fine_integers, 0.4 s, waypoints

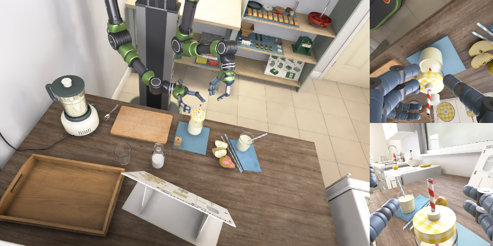R 424 322 191, 61 79 2, 79 -61 -1, 83, tips 0 -51 146, 12 49 147, -12 50 147. L 358 417 219, 26 -22 -94, 64 77 0, 30, tips 0 24 145, 12 -23 146, -12 -23 147. Base. Camera 1220 289 1010, -63 0 -78, -15 98 12
42437,32156,19076,-16618,-8034,-16819,8346,0,-5100,14595,1151,4948,14736,-1151,4966,14724,35827,41668,21850,9565,26375,-1740,3008,0,2414,14517,1152,-2300,14632,-1152,-2308,14685,0,0,0

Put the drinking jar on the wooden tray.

39454,28394,18074,-17688,-8445,-16105,9385,0,-5577,14575,1152,5517,14704,-1151,5534,14692,35824,41668,21852,9564,26375,-1739,3003,0,2422,14513,1151,-2327,14636,-1152,-2318,14680,-1,-5,-1
